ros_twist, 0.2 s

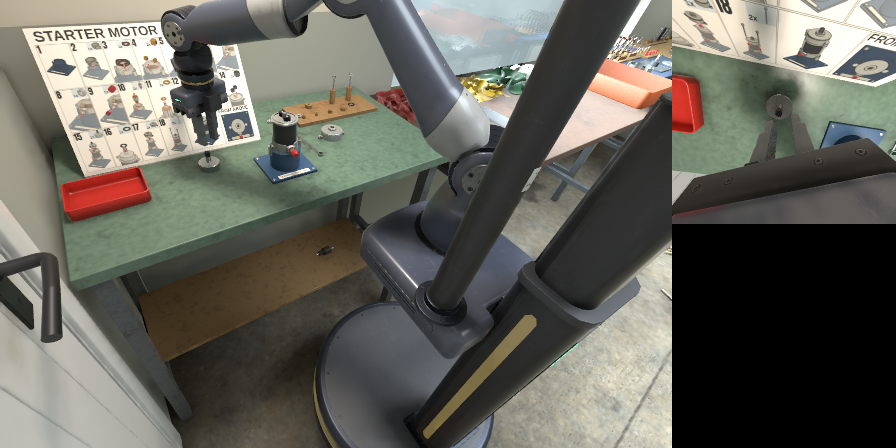R 513 376 932, 0 0 -100, 48 -88 0, 24. Base. Camera -227 519 1353, 59 -43 -69, -51 -85 9

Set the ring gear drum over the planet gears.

twist: {linear: {x: 0.013, y: 0.025, z: -0.048}, angular: {x: 0.00, y: 0.00, z: 0.00}}
gripper: {position: 0.024}
cmd_vel: {linear: {x: 0.000, y: 0.000}, angular: {z: 0.00}}
